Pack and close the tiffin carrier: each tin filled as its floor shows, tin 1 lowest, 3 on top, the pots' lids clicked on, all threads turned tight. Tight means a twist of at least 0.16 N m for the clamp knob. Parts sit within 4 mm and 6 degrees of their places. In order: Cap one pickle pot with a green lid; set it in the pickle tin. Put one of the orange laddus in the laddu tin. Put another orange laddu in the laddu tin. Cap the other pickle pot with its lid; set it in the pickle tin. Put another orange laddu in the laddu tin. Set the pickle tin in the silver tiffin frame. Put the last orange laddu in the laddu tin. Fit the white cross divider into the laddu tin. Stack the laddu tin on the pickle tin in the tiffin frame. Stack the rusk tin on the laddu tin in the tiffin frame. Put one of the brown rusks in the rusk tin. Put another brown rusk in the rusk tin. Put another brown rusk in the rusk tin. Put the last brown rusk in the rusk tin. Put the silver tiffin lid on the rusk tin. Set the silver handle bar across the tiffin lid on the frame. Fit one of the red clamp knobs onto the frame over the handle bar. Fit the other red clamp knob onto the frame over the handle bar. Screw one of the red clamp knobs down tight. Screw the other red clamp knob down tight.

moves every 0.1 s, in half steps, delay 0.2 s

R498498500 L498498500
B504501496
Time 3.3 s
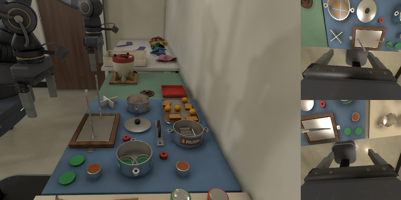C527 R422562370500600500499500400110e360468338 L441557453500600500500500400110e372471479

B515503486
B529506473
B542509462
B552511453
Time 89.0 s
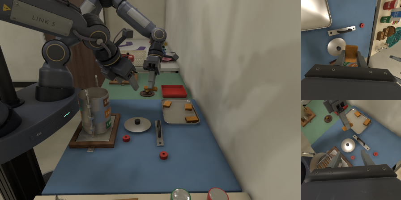C527 R480557405528576559585509448063e409484322 L495572433484576437485435425036e443484494

R501498542515472481500 L455464472476510504500
R501504535510480486500 L465486471484506503500
R502508527 L477502474490504503500e507512510
R501508516501496497500 L488508481
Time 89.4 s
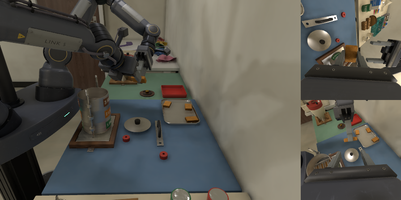C527 R481556414523565572595501469063e416495316 L485564427477563426481422440036e439482497

R501506508
hold
L497498499
R496498499
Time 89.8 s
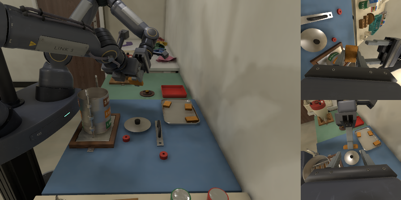C527 R481558417523565573595500470063e419497317 L484565425476562425482421441036e440484498

hold
R499504504
R502510512503500501500
R505518522
R507522527502502499500
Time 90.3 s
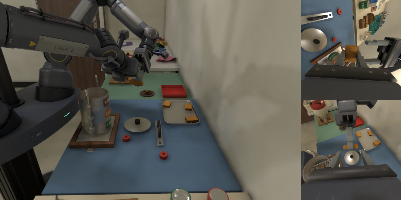C527 R481558417523565573595500470063e420497318 L484565425476562425482421441036e440484498

R507522527
R505518522
R502510514
R500506506
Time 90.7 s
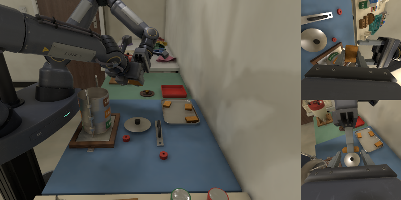C527 R483563423523564574595500470063e425499322 L484565425476562425482421441036e440484498

R499502503500500500500
hold
hold
hold
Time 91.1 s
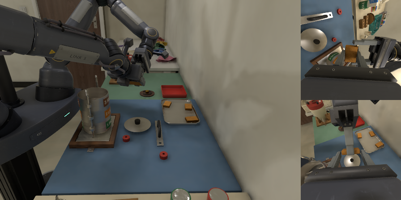C527 R484564424523564573595501470063e426500323 L484565425476562425482421441036e440484498

hold
hold
R497498499
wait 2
R497498499500500500497
R497498499500500500496
hold
R497498499500500500497
hold
R497498499500500500497
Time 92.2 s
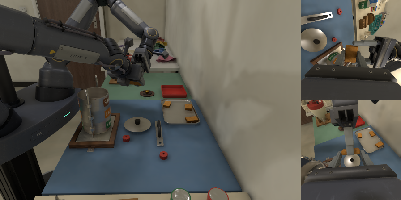C527 R484564424523564573595501470056e425500323 L484565425476562425482421441036e440484498

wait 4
L497500499500500500510
L497500499500500500507
hold
hold
hold
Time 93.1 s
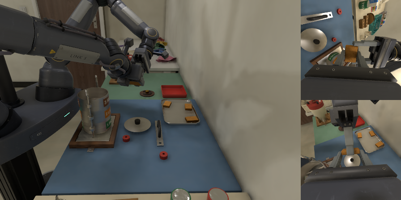C527 R484564424523564573595501470056e425500323 L484565425476562425482421441046e440484498

hold
hold
hold
L501490508
L504484518
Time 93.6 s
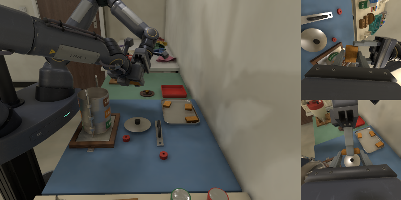C527 R484564424523564573595501470056e425500323 L484565425476562425482421441043e440484498

R494496500498504501500 L510476530502498499500
R489496499496510501500 L519476538504498499500
R483492499493518504500 L530492534510496499500
R478492497488524508500 L543514524516492499500
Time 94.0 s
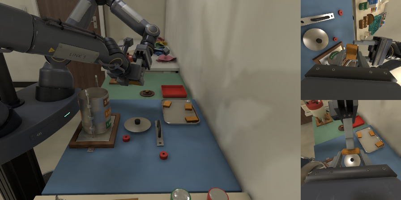C527 R482564424526566571594501465056e424497324 L487561432478564426482423439043e438482498

R471490495482532510500 L561540512525488498500
R462488493481542512500 L576560509532484496500
R454486494480550515500e421410601 L585572508537482497500
R448488494476554518500e423430599 L594578510541482495500
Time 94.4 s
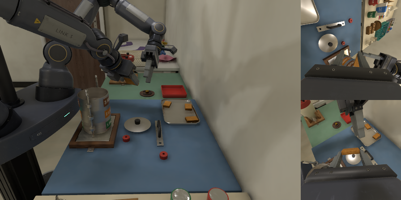C527 R476562423536576554581503441056e413478339 L502571435485577438488436424043e445486495

R441496494478558522500e428448597 L600582510542480495500
R439504492481558525500e441466584 L600582512544478494500
R439508492484558528500 L601580514544478494500
R439512494486556528500 L600580512544478494500
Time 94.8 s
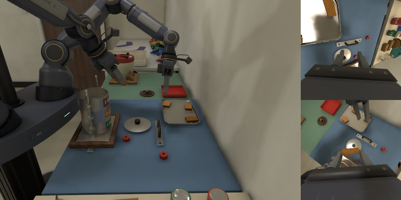C527 R466562422540587528555502416056e397466358 L520586438493591459497459409043e460494484

R446516496489548525500 L590572511541480495500
R451518497492542521500 L579562510537484497500
R460516498495536518500 L564550509530488496500
R468512500497528516500 L548538506522490497500
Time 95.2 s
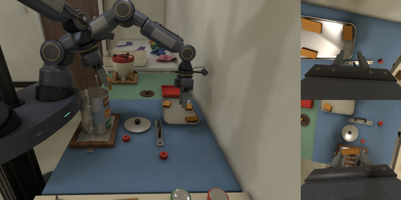C527 R454565421529595507520502402056e393465369 L540602441498599487510487401043e473509466

R477510499497520511500 L533526504516492497500
R483506499498512507500 L520516502510494497500
R489502499499506504500 L509506501
hold
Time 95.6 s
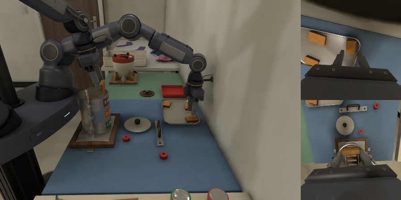C527 R449567421522598501503500400056e394466372 L548608442500600499516499401043e477519458

hold
hold
R499506498 L497504499502500499500
R501516496 L497510499
R501530496 L496520499500502500500
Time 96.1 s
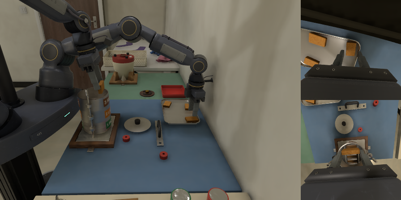C527 R449567421521598501503500400056e394466372 L548609442500600500516500401043e478519458

R499538498499502498500 L496524499500502500500
R498540501 L497526499
R497538499 L497524499
R497532499 L497522499
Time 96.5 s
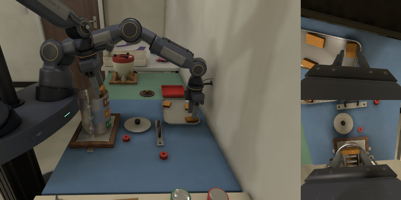C527 R450574421521598500502500400056e397467376 L548614442500600500515500401043e479522458

R497526499 L497518499
R497516499 L498510501
R497508499 L497506499
L497502499
